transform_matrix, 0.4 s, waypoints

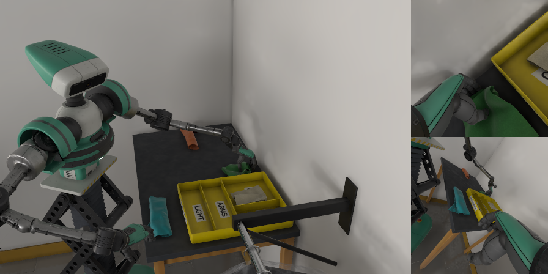R 381 -295 145, 3 26 -97, 14 96 26, 68, tips 15 5 125, 21 88 125, 4 89 126, -13 89 122, -27 89 109. L 578 468 16, -4 -2 -100, -88 -47 5, 36, tips 15 -20 125, 21 -73 126, 4 -70 125, -13 -70 122, -27 -75 109. Base. Camera 923 -1144 1069, -29 84 -47, 95 31 -3
right matrix: -0.990 0.139 0.034 0.381 0.143 0.955 0.260 -0.295 0.003 0.262 -0.965 0.145; gripper: 0.068; thumb: 0.015 0.005 0.125; index: 0.021 0.088 0.125; middle: 0.004 0.089 0.126; ring: -0.013 0.089 0.122; little: -0.027 0.089 0.109
left matrix: 0.472 -0.881 -0.044 0.578 -0.882 -0.471 -0.023 0.468 -0.001 0.050 -0.999 0.016; gripper: 0.036; thumb: 0.015 -0.020 0.125; index: 0.021 -0.073 0.126; middle: 0.004 -0.070 0.125; ring: -0.013 -0.070 0.122; little: -0.027 -0.075 0.109
base: 0.000 0.000 0.000

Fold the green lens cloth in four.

right matrix: -0.990 0.139 0.034 0.381 0.143 0.955 0.260 -0.295 0.004 0.262 -0.965 0.145; thumb: 0.015 0.005 0.124; ring: -0.013 0.088 0.122; little: -0.028 0.091 0.109
left matrix: 0.472 -0.880 -0.051 0.578 -0.882 -0.471 -0.024 0.468 -0.003 0.056 -0.998 0.013; gripper: 0.020; thumb: 0.015 -0.028 0.125; index: 0.021 -0.063 0.126; middle: 0.004 -0.062 0.125; ring: -0.013 -0.061 0.122; little: -0.027 -0.068 0.109
